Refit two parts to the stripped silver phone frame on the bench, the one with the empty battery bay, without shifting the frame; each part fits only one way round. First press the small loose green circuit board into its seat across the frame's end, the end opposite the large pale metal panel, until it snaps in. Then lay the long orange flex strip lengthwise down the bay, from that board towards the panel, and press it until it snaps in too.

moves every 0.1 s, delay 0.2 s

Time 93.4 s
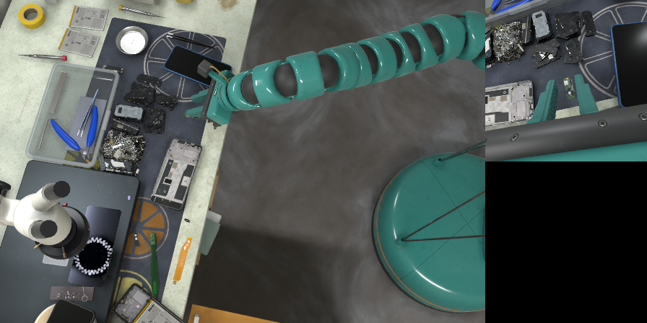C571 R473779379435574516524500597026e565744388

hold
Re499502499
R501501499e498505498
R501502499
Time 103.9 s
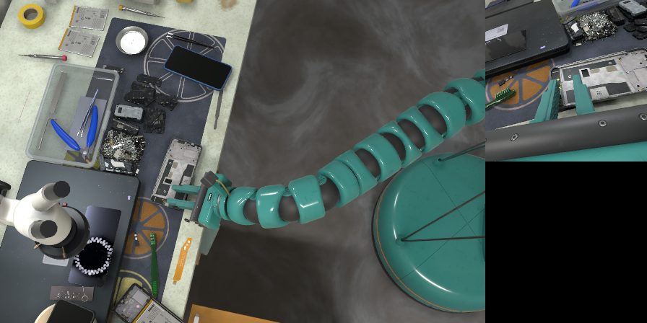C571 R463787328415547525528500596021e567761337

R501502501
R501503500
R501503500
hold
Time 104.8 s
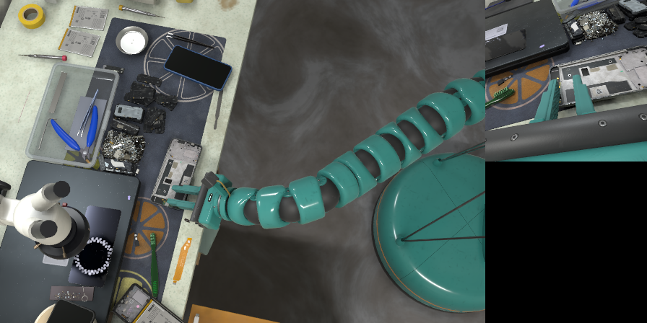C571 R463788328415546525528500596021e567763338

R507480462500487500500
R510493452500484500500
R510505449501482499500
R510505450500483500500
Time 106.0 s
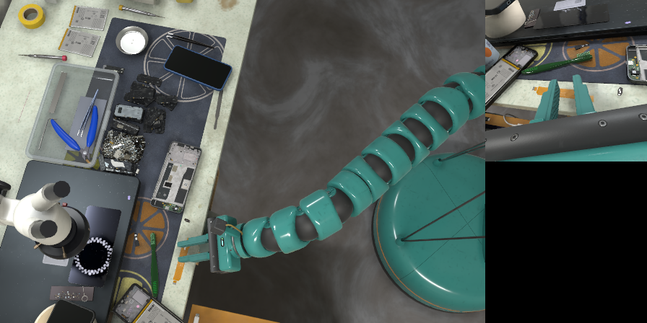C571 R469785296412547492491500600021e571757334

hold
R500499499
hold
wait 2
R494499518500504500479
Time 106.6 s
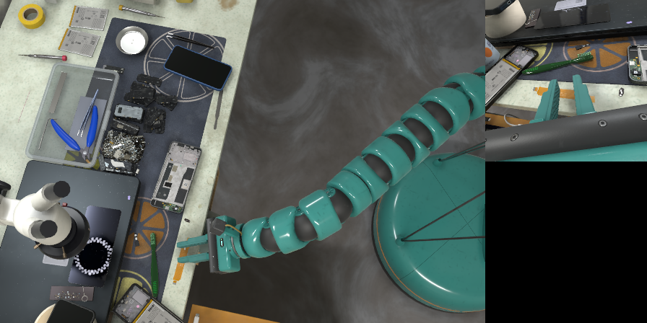C571 R469785295412547492491500600021e571756333

R486498535500508500500
R483498540500509500500
R487498533500508500500
R491501525500506500500
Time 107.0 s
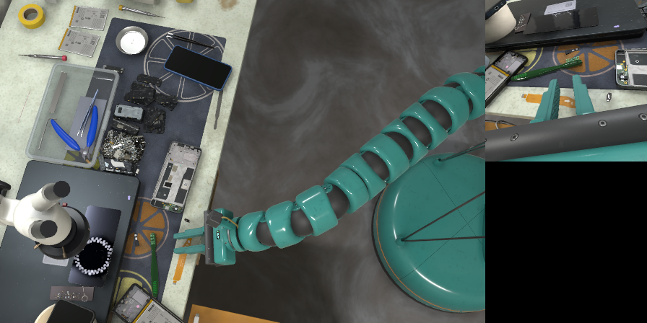C571 R465785304412547498498500600000e568756336

R494503519500504500500
R498505511
R500506507500501501500
R500504505
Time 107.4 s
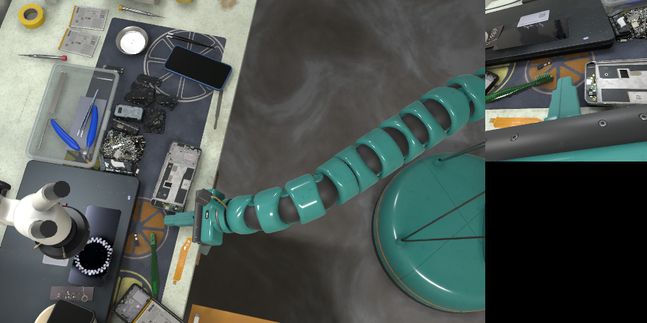C571 R461786314412547504505500600000e566756339

R500502505
R500499506
R500499505
R500499505
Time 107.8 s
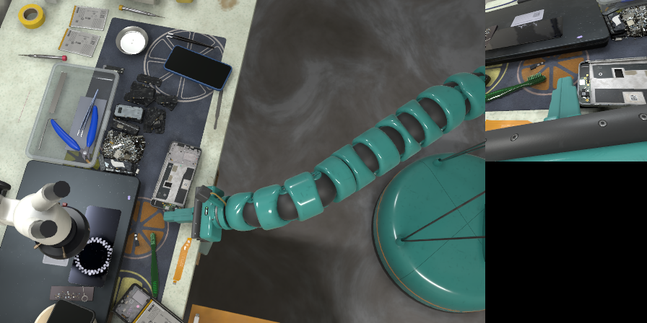C571 R460788316412547505506500600000e566760341

R501499506
R501500504
Re500505497
Re500503496
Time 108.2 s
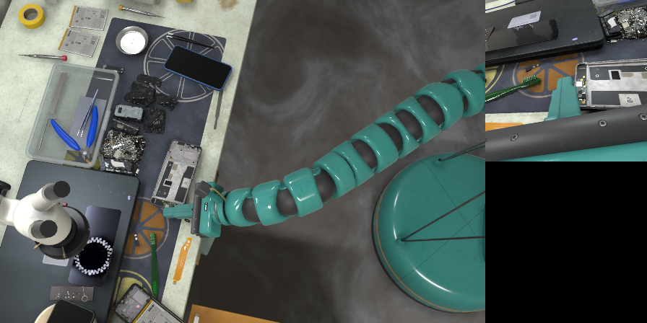C571 R460787318412547505506500600000e565761343

Re500503496
Re500503498
Re500503497
Re500503497
Re500503497
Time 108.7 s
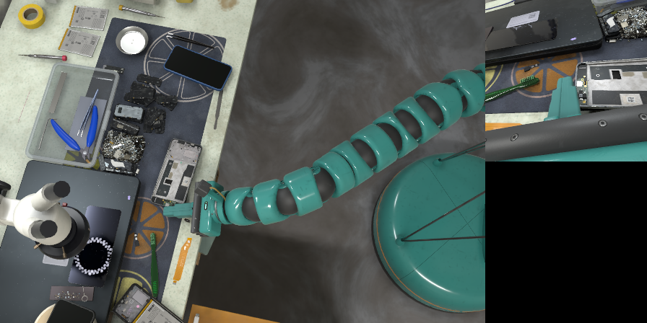C571 R460788318412547505506500600000e565761343

R501498499
R501494492
R503491483
R511493469501496500500e507491481
R518498460501492500500
R519501459500490500500
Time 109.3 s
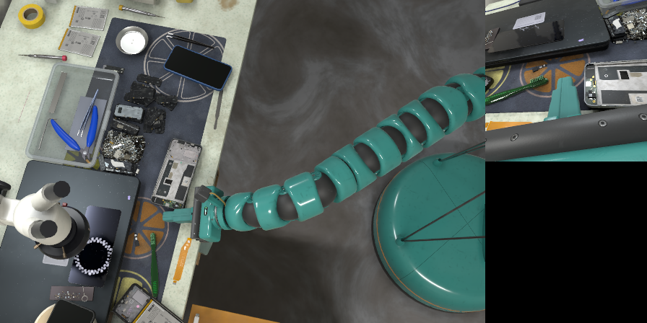C571 R461785312412547503504500600000e567756337

R517501463500491500500
R513503473500494500500
R509506483500496500500
R504507493
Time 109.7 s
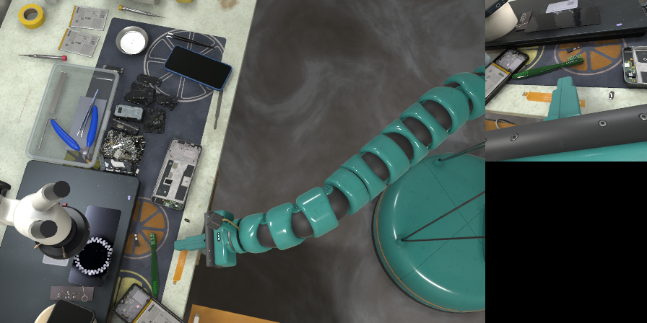C571 R468786296412547493492499600000e571757333

R501505498
R501503500
R501503500
hold
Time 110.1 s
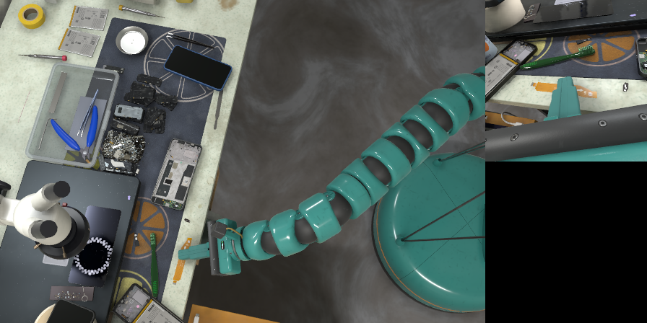C571 R469789294412547492490499600000e571759333

R501501501
Re500513498
hold
hold
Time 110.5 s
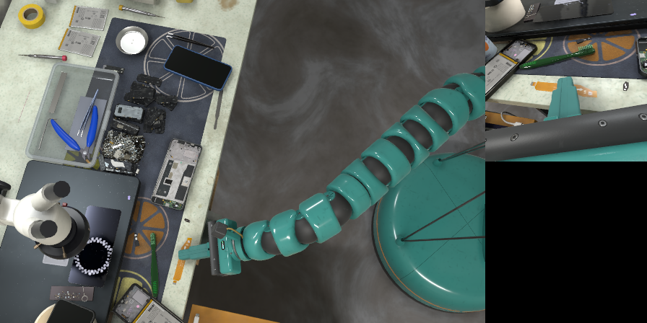C571 R469789295412547492490499600000e571761333

hold
R502501501
R503501504
R504501507
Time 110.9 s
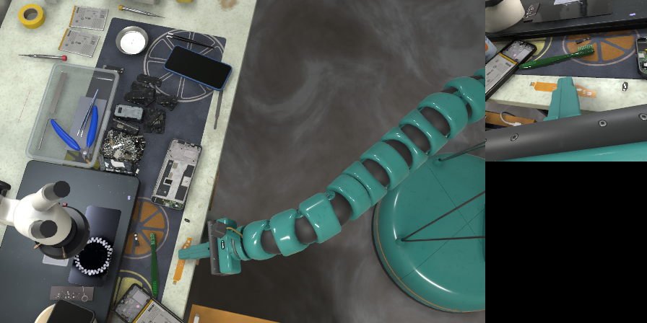C571 R469789295412546491490500600000e571763333

R504501510
R505502511
R505501511
R504501509
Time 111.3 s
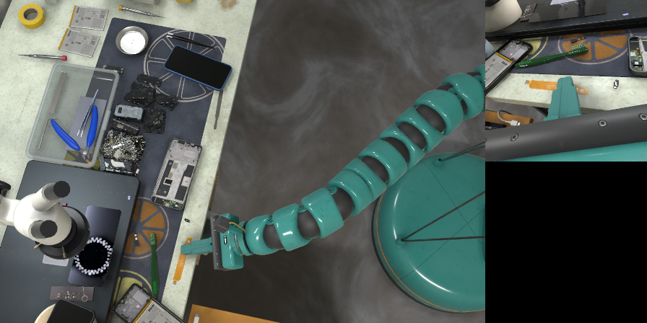C571 R471789299412546491490500600000e572768337

R504501508500500499500
R503501505
hold
hold
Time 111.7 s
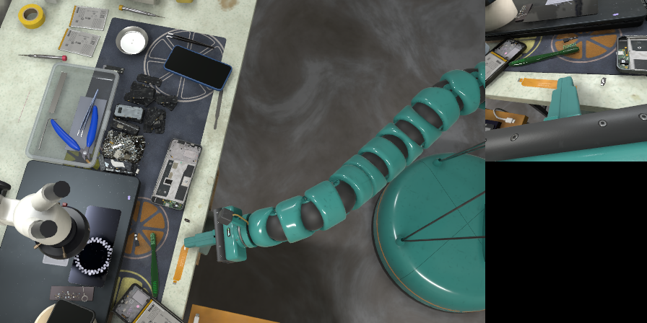C571 R472789302412546491490500599000e573771340

hold
R500495497500500499528
R499490492500499500500
R494489478500496506500
R489495466500492510500
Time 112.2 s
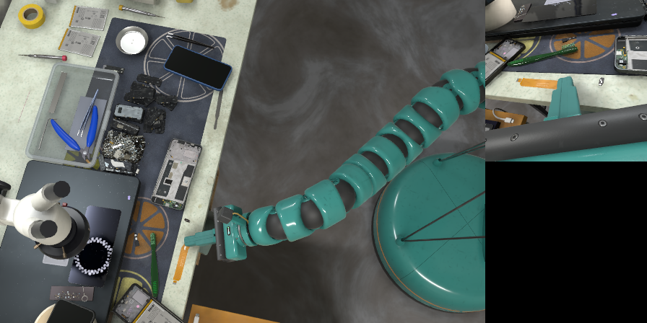C571 R472788301412547491490500599000e572768339

R488497459500489511500e496501481
R489496464499489511500e497503483
R493501473499492509500e499504485
R497506484499495505500
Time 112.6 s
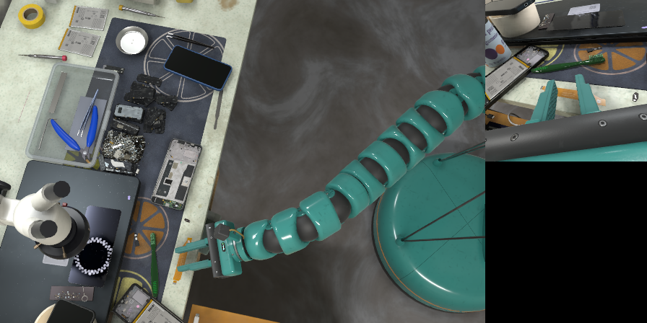C571 R467786287409536481479498598028e571766332

R500507492
R501506498500499501500
hold
hold
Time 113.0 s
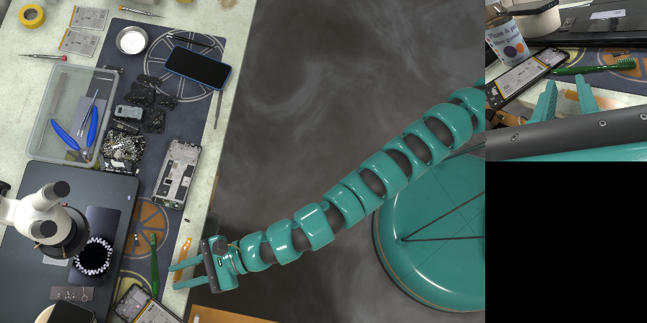C571 R465788282408530475473498596028e571768329

R501500501
R501501502
R501501504500501500500
R501501506500502500500
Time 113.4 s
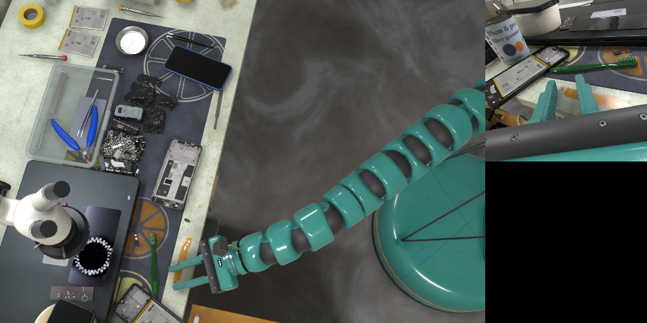C571 R465789282408529475473497596028e571769330

R501501508500504500500
R502501510501505499500
R502500511501506499500
R501500511501506500500
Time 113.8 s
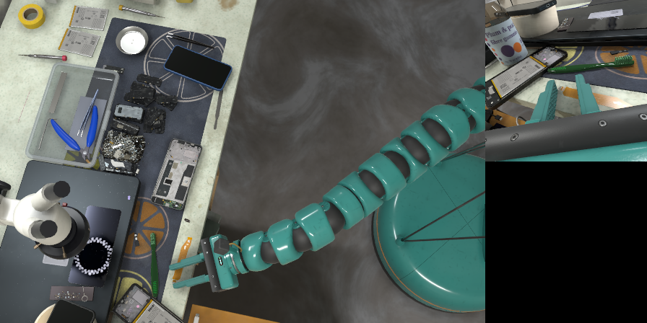C571 R466789284407528478476498597028e572772329

R501500511501506500500
R501501509501506499500
R502501505
hold
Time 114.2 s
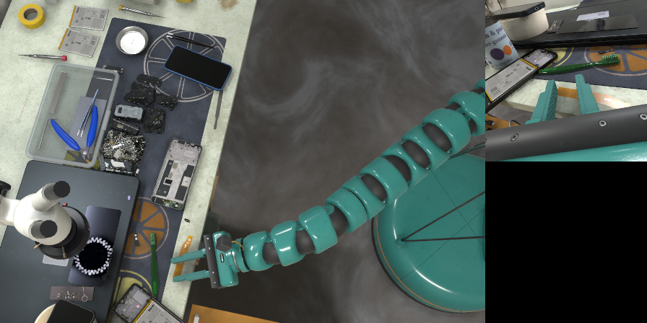C571 R466789288405529485484497599028e573773328

hold
R501501500500500500500
hold
R501497501500500500524
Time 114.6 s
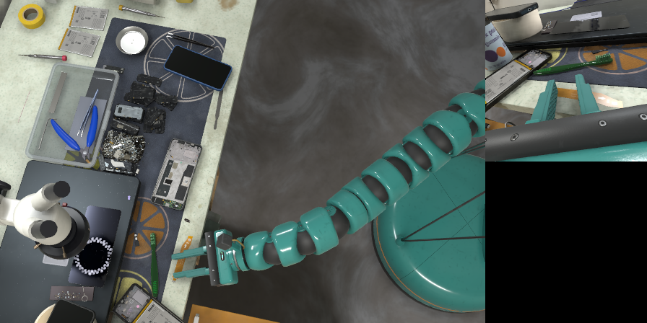C571 R466789288405529487486497599028e573774327

R502490502
R505484506492505497500
R511485511477514493500
R515487514464522489500
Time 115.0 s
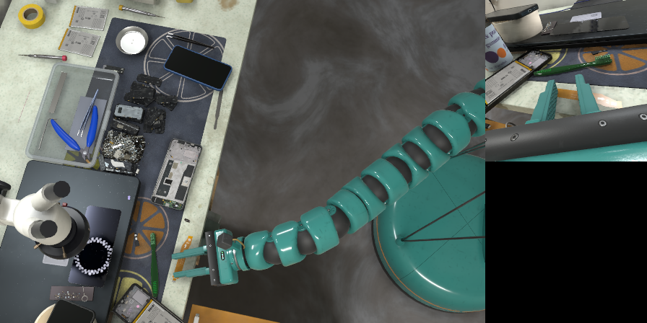C571 R466787289405529487486499599032e574773328

R517489514457527486500
R517488513453529486500
R517494511452530485500
R514503509454529485500
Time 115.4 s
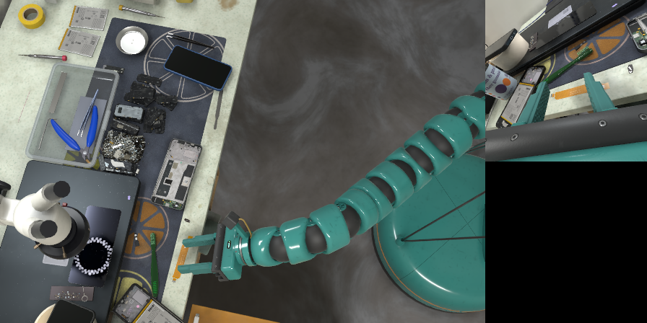C571 R472782294409542498520548585052e576768324

R511508508458526486500
R507514504465522488500
R501517501473517491500
R499520498483510495500
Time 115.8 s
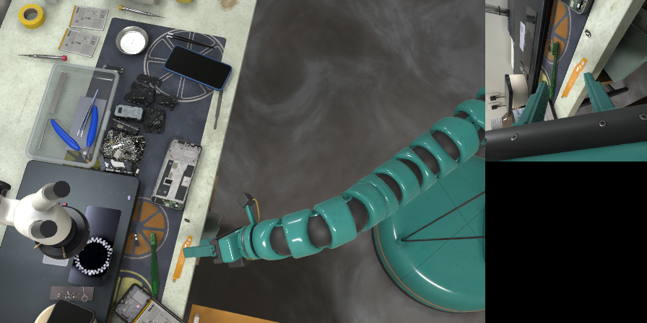C571 R477784298419559499557578527052e575761325

R498521501493504498500
R499517501498501499500
hold
R500500500
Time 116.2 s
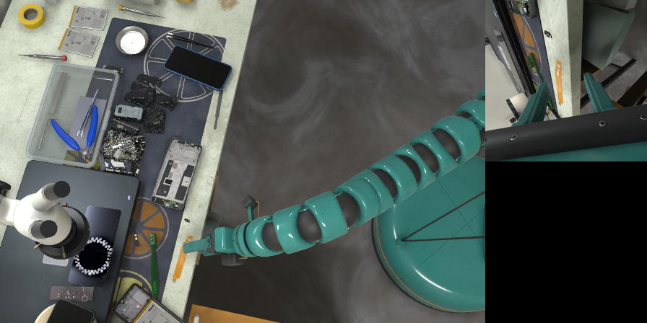C571 R476793298423564497564577503052e574762326

hold
hold
R501503500
R500506500
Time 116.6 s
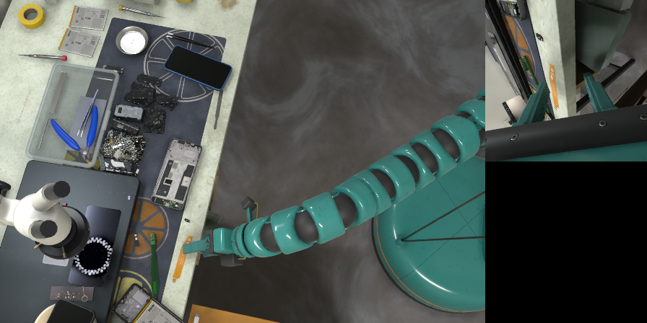C571 R476794298424564496564577503052e574762326

R500507500
R501504501
R501502501
R501502501
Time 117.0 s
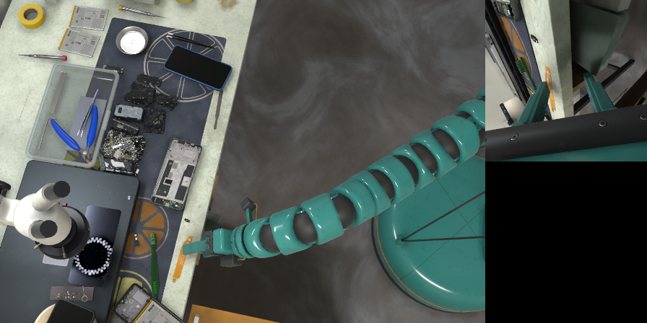C571 R476796298424564496564577503052e574764327

R502502503
R503501505
R503501507
R503502508
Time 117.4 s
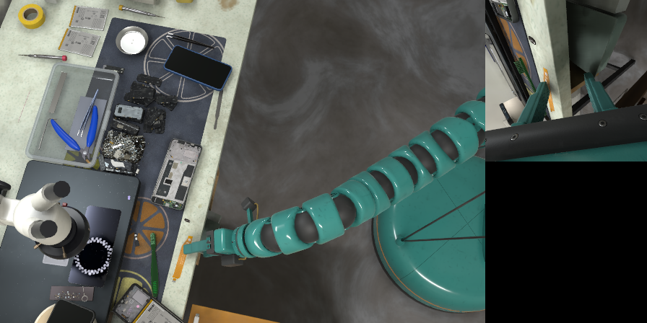C571 R476796299423564496564577503052e574767327

R504502509
R504501509
R503502508
R503502506
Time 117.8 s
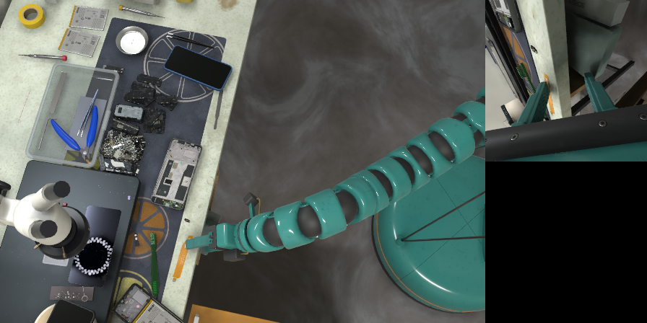C571 R478796302423564496564577503052e574772329

R503502504
hold
hold
R500501501
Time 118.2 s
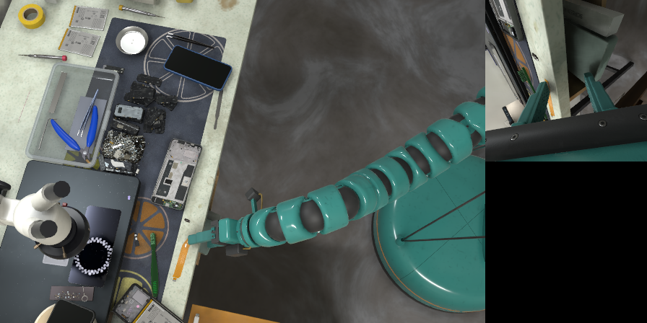C571 R479796303423564496564577503052e575774330

hold
R501493501502500500538
R502478501504498501500
R501465498511493503500
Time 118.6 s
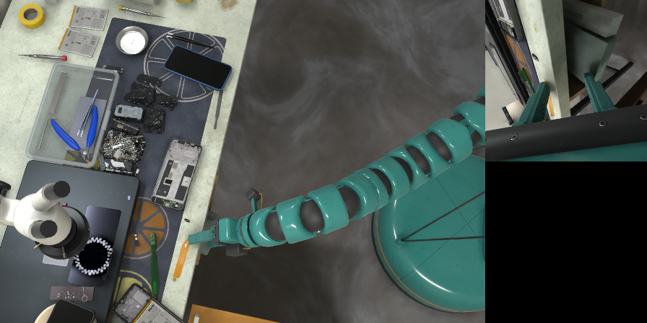C571 R479796304423564497564577504052e575773330

R497462497522486506500
R490467493533479510500
R483473489541473513500e499490492
R479485485546470514500e497496495
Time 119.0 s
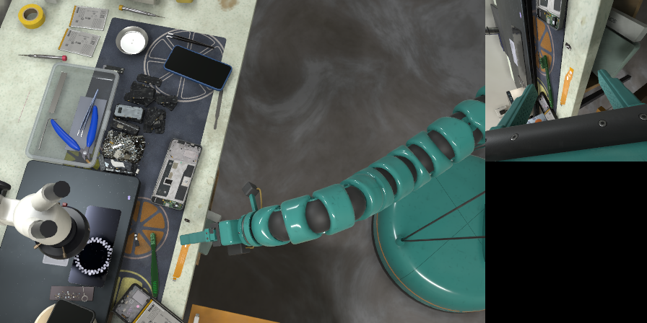C571 R477782302418557500553576538090e575764328

R478496483547469515500e495506499
R479504481546469515500e492510505
R481511481544471515500e491510507
R485517485537476512500e491508507
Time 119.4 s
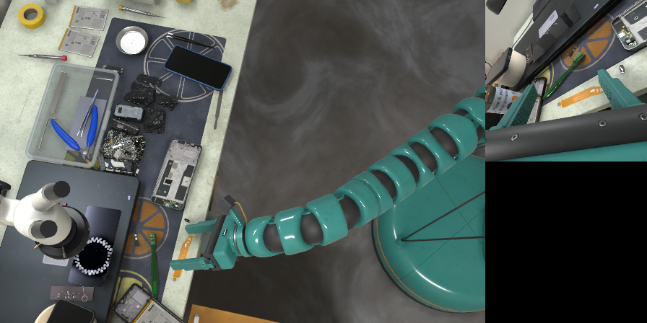C571 R467779295409541494511537592090e573763327

R491517489526482509500e495506507
R495514495514489505500
R498508498505495502500
R500508499
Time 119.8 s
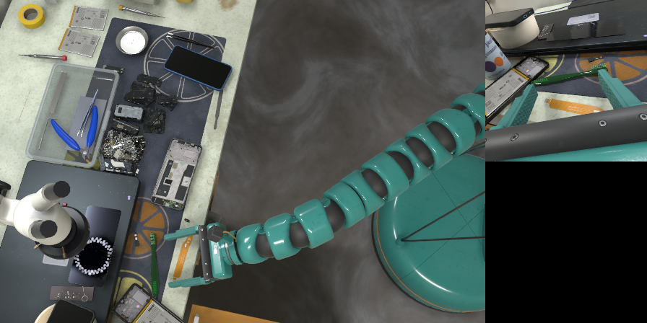C571 R463786290407533485483496598090e571765329

R501505499
R501505501
hold
hold
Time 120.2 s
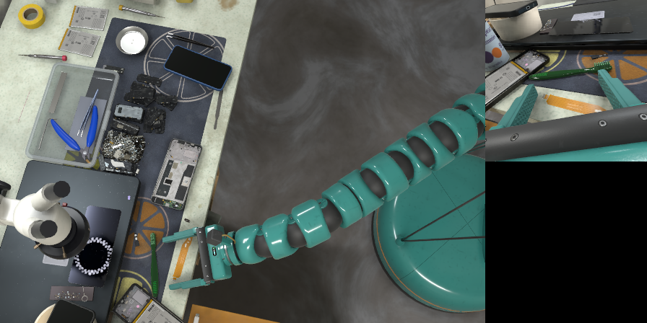C571 R462788290407532484481496598090e571765328

R502501504501502500500
R503501506501503500500
R503501506500503500500
R503501505500503499500
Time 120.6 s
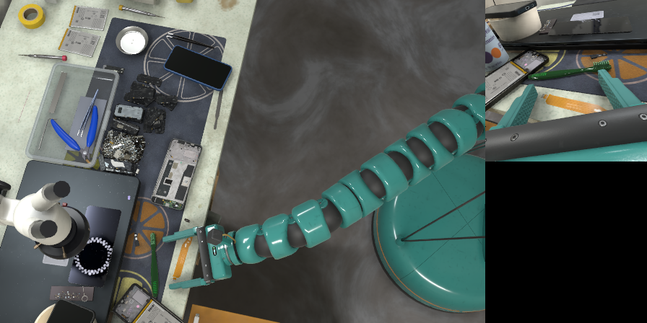C571 R463788291406532485483496598090e571768329

R503501504501503499500
R503501504
R503501505501502500500
R503501505501503500500
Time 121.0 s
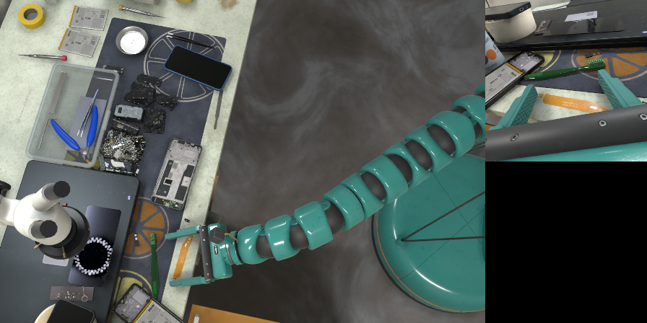C571 R463788292406532488486496599091e572770328

R503501505501503499500
R503501506501503499500
R503501507501503499500
R503501506501503500500
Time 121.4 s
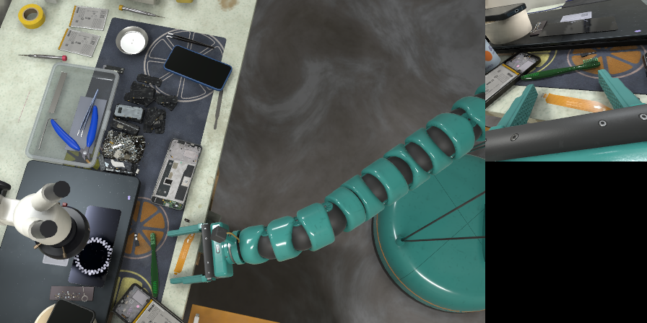C571 R464788294406532492490497599090e573772328

R503501505501503500500
R503501504
R502501503501501499500
hold
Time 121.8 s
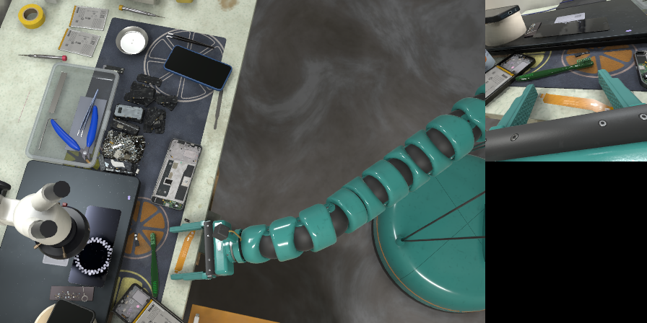C571 R465788296405532495494496600090e573774327

hold
R502501502501502500500
R502501504501503500500
R503501505501503499500
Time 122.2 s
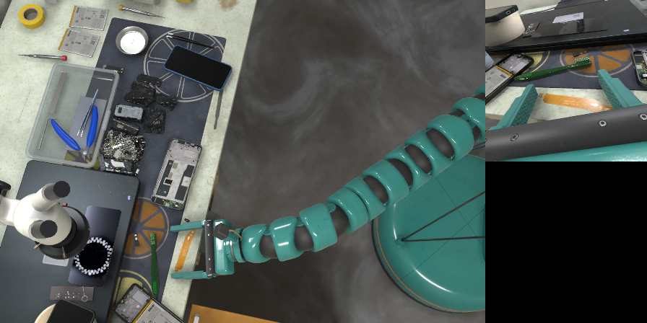C571 R465788296405532496495496600090e574773327

R503501507501504499500
R503501509501505499500
R504501510501506500500
R504501511501507500500
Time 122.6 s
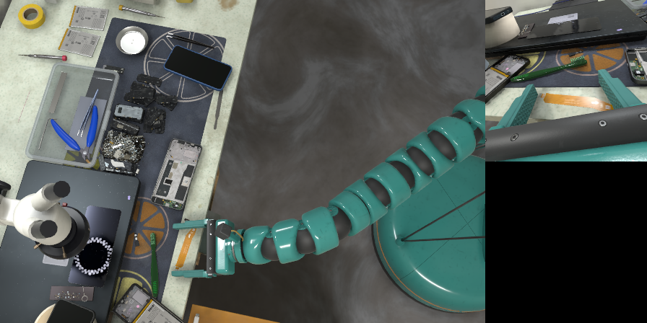C571 R466788298405532501500496600090e575773325

R504501510501507499500
R504501511501506499500
R505501509501505500500
R505501509500505500500
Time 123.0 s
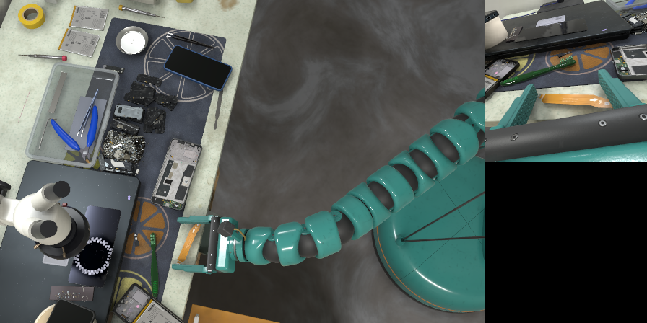C571 R467788302406532510509496599090e576772323

R505501509500506499500
R505501509501506499500
R504501507501504500500
R504501506501503500500
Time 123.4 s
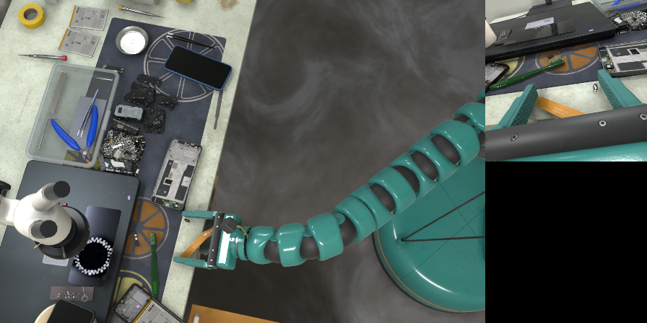C571 R468788305407533517517496599090e577772322

R503501505501503500500
hold
R502501503
hold
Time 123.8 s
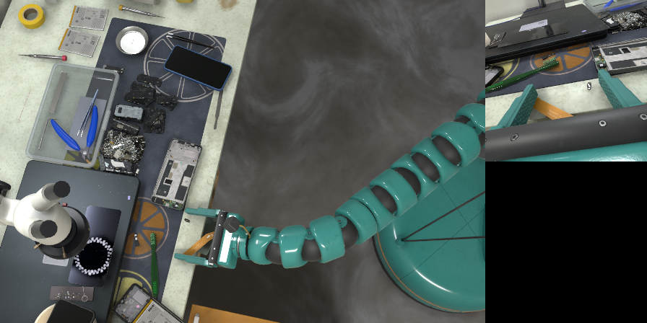C571 R469788307407532520520496598091e577773321

hold
hold
R500500501
R500499500
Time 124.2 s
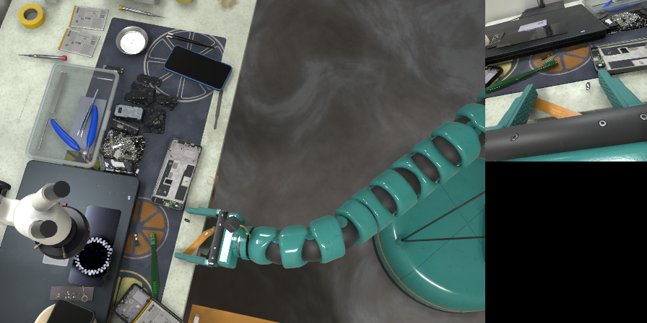C571 R469788307407532520520497598091e577773322

R499497500
R499496500
hold
R500496500
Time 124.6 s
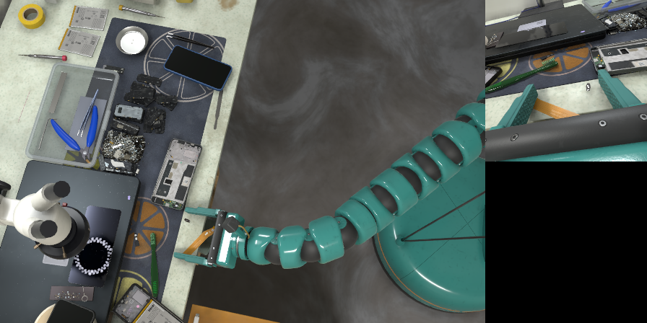C571 R469788307408532521520495598090e577770321

hold
R501497500
hold
hold
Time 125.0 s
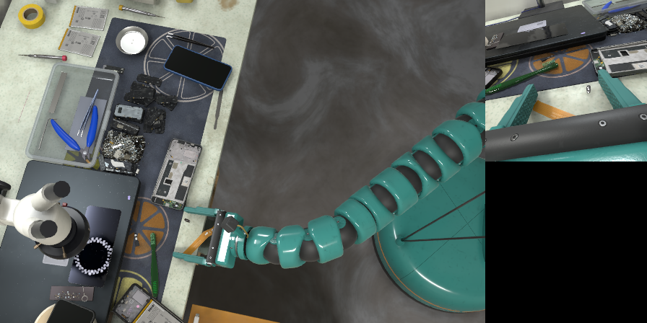C571 R469788307408532521520495598090e577770321

R501491500500500500460
R502484500499500500460
R505481502498498499460e506500499
R509482504498497499500e511506497
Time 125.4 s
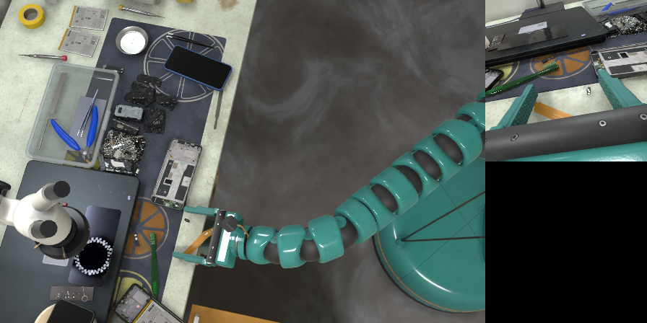C571 R469784307408532520520496598090e577768321

R513479506498496500460e512511502
R514481505488500502463e508513506
R513484505469507504500e504512510
R511488503455512505500e501510510
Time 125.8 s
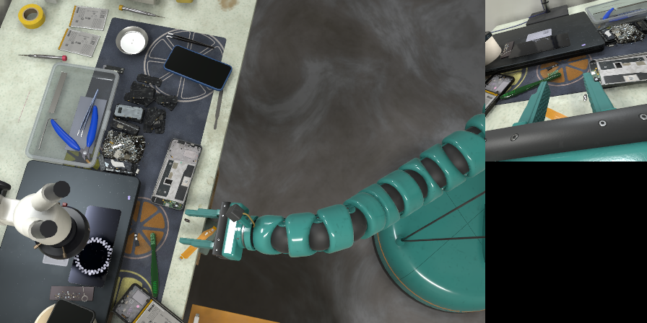C571 R473776309407535514516505599044e581772322

R507494503450513504500e499508511
R504497502449513503500e498507513
R504498502449513501500e497506514
R504499502450513499500e494507515
